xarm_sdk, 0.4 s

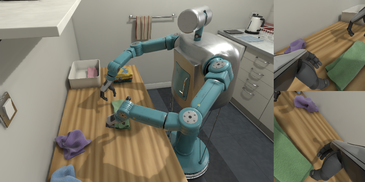R 589 -134 63, -27 -4 -96, 95 13 -27, 46, tips 15 16 124, 21 77 125, 4 77 125. L 571 149 72, -32 -36 -88, -94 25 24, 46, tips 15 -16 124, 21 -77 125, 4 -77 125. Base. Camera 625 849 772, -19 -81 -56, -97 22 0
right.set_servo_cartesian([589.2, -134.1, 63.2, -164.3, 0.1, 98.0])
right.set_gripper_position(408)
right.move_thumb(15.1, 16.1, 124.3)
right.move_index(21.3, 77.2, 125.2)
right.move_middle(4.0, 77.2, 125.4)
left.set_servo_cartesian([571.3, 149.1, 71.8, 164.5, -24.6, -98.1])
left.set_gripper_position(410)
left.move_thumb(15.0, -16.2, 124.3)
left.move_index(21.3, -77.5, 125.3)
left.move_middle(4.4, -77.4, 124.9)
base.move(0.0, 0.0, 0.0)

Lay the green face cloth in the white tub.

right.set_servo_cartesian([591.0, -132.1, 81.8, -168.5, 0.2, 98.0])
right.set_gripper_position(407)
right.move_thumb(15.1, 15.4, 124.3)
right.move_index(20.6, 77.4, 124.8)
left.set_servo_cartesian([577.0, 135.2, 90.3, 168.4, -11.8, -97.6])
left.set_gripper_position(412)
left.move_thumb(15.4, -16.0, 124.0)
left.move_index(21.2, -78.1, 125.8)
left.move_middle(4.3, -78.2, 125.2)
base.move(0.0, -0.1, 0.0)
